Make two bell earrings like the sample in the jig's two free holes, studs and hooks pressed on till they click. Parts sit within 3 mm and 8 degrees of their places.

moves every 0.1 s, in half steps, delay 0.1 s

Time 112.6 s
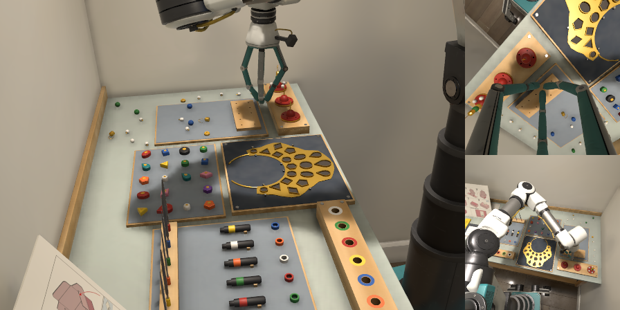C532 R504645552498600498405498470013t500485698i510506698m489506697e479554468

R338498510501540498500t500498501i505503502m496503502
R340500510501536498500
R347504509501534498500t500491504e500498500
R364514509503528499500m496502501e502510505
R389522507503522499500
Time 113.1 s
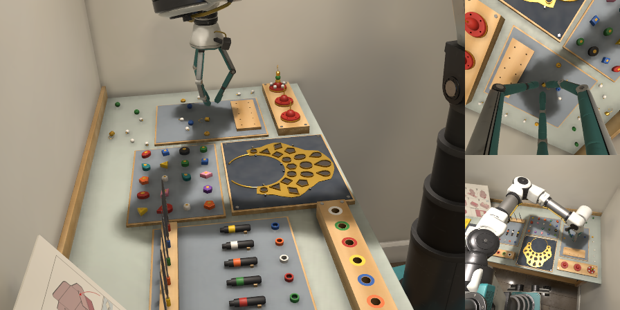C532 R474646554500600499400500493021t500483699i514508699m486509699e478551466

R429534504502514501500
R462538502
R489530500
hold
hold
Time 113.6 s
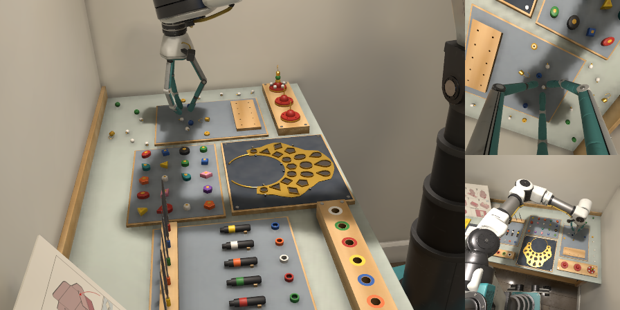C532 R462653555500600500400500501021t500483700i514508699m485509699e479554468

R503498499
hold
hold
R502504505
R503512510
R501522513
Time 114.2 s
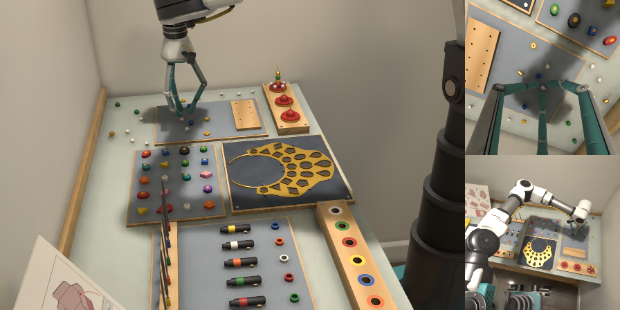C532 R462655556500600500400500501021t500483700i514508699m485509699e479555469

R501528513
R503526510
R503522503
R502512501
R503506499
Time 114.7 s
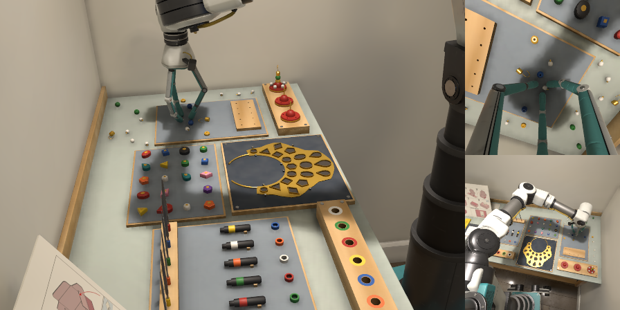C532 R462660558500600500400500501021t500483700i514508699m485509699e480557472

hold
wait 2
Rt500502501i498499501m502499501
hold
hold
Rt500503500i498498500m503498500
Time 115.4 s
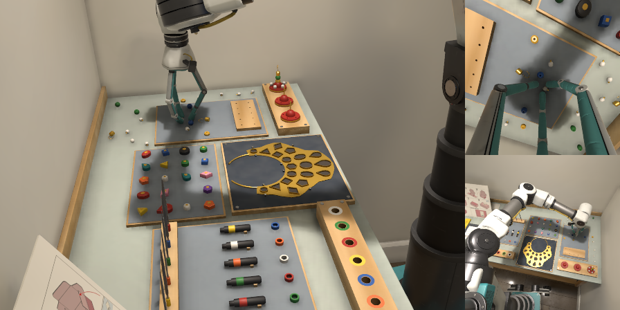C532 R462660558500600500400500501018t500484701i513507700m487508700e480558472

Ri497498500m503498500
Rt500503500i497498500m504498500
Rt500504499i496498499m504498499
Rt500505499i495498499m504498499
Rt500504499i495498498m505497498
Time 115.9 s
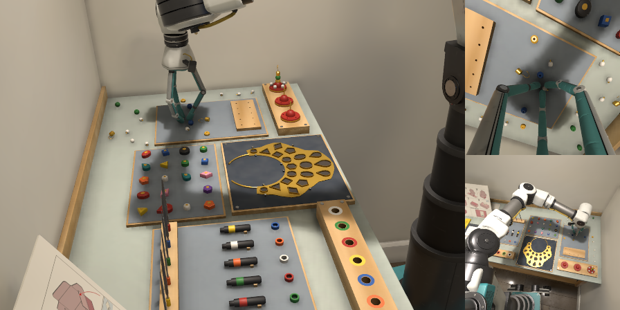C532 R462660558500600500400500501008t500491700i510505700m490505700e480558472

Ri494498498
Rm506498498
Rt500499500i494500498m506500498
hold
hold
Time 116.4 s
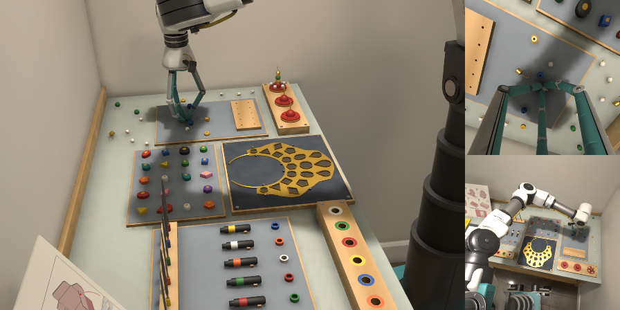C532 R462660558500600500400500501007t500491699i509505700m491504700e480558472

R504476500499502497500
R512456503499502493500
R535446510499502482500
R558454517498502469500
R577466523496504457500
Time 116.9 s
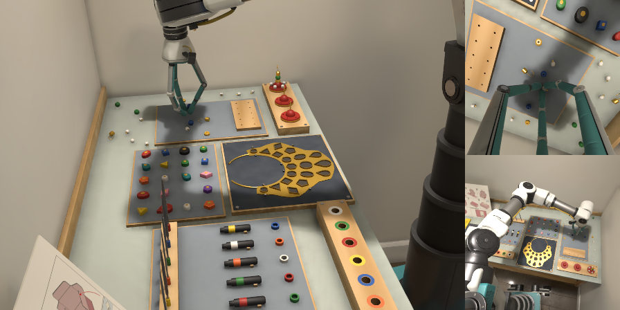C532 R466653559508600499400508502007t500491699i509505700m491505700e479556473

R582476527494504450500
R584484528494506446500
R580488526495506444500
R578492525496506442500e524542568
R576494525497504443500e527548572
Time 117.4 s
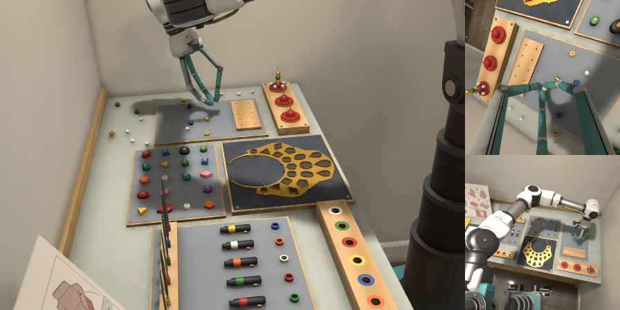C532 R484650565543590494410544504007t500491699i509505700m491505700e482560484

R576496525497504443500
R577498523497504445500
R579498524497504445500
R583498525497504445500
R586500522499502445500
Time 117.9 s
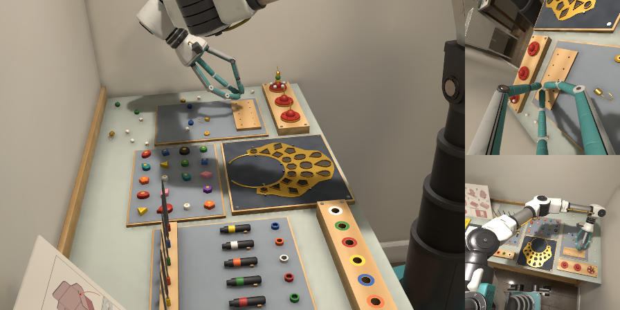C532 R504648570577563491437578505007t500491699i509505700m491505700e489570499

R590504522497502449500
R588506517498502456500
R583510513497502464500
R571512505499502476500
R559514498500500485500
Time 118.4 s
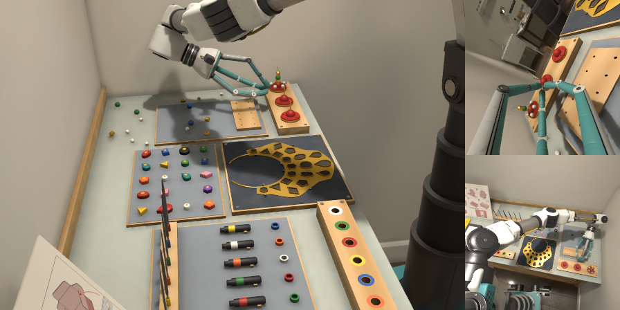C532 R520649574591540489460591504007t500491699i509505700m491505700e499578512

R539510494
hold
hold
hold
hold
hold
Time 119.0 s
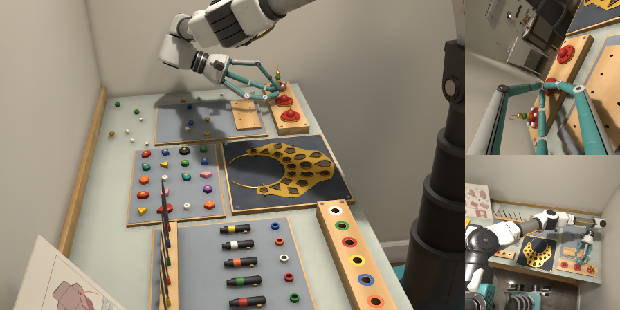C532 R524650573592537489463593504007t500491699i509505700m491505700e500580510

hold
hold
R506496496
hold
hold
R503496497
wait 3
R505500498
R505502498
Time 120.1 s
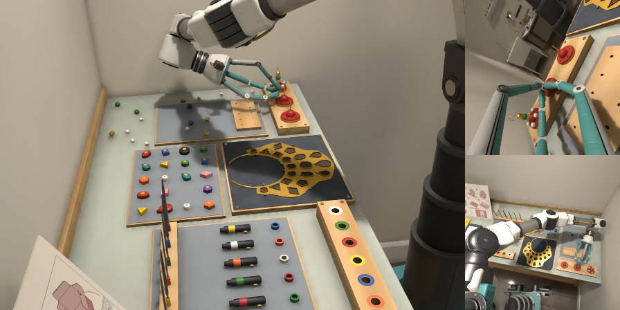C532 R524651573592537489463593504007t500491699i509505700m491505700e499580510

R507504499
R507506499
R505506498
R505508498
R503506497
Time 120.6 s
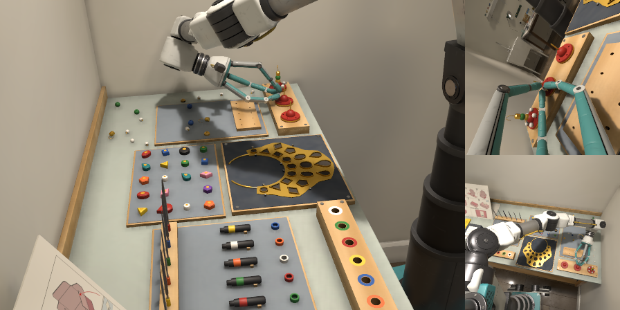C532 R525653573592537489463593504007t500491699i509505700m491505700e501580512

R506504496
hold
R506500496
R503500497
R503500497
